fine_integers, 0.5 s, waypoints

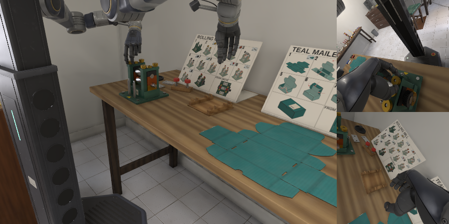R 375 -374 247, 0 0 -100, 94 35 0, 44, tips 15 17 124, 22 76 126, 4 76 126, -13 76 121, -27 78 109. L 413 104 172, 0 0 -100, 84 54 0, 13, tips 13 -33 123, 31 -63 126, 4 -59 125, -11 -43 55, -22 -42 51. Base. Camera -405 -717 411, 74 54 -41, 59 -81 0
37546,-37427,24652,17912,25797,-3,4361,1502,1748,12419,2152,7604,12568,413,7613,12573,-1267,7629,12121,-2735,7829,10897,41282,10372,17152,15062,27540,-50,1315,1314,-3276,12342,3127,-6262,12625,437,-5919,12517,-1053,-4297,5547,-2223,-4235,5076,0,0,0

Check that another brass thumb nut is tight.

37480,-37360,24705,17849,25862,0,4356,1519,1730,12417,2148,7665,12564,417,7618,12569,-1264,7634,12117,-2741,7843,10896,40854,10514,17135,8291,30355,44,3487,1525,-2092,12383,2792,-7211,12507,589,-7117,12444,-1051,-4230,5909,-2178,-4073,5486,-2,-10,-6
